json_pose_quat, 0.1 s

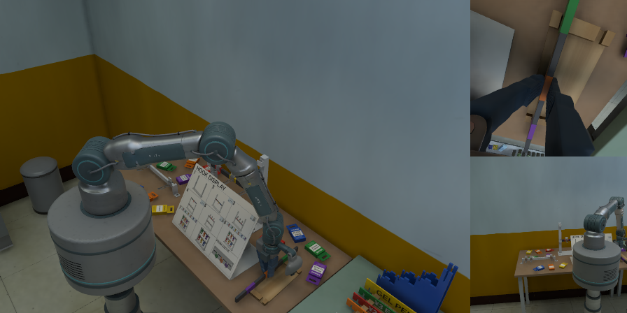R 288 -536 30, 0 -1 -100, -26 -96 0, 9. Base. Camera -685 -928 1240, 73 41 -55, 50 -87 1
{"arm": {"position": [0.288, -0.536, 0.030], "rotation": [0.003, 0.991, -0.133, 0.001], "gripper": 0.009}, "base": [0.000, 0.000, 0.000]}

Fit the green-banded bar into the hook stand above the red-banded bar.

{"arm": {"position": [0.290, -0.538, 0.062], "rotation": [0.001, 0.992, -0.129, 0.000], "gripper": 0.000}}
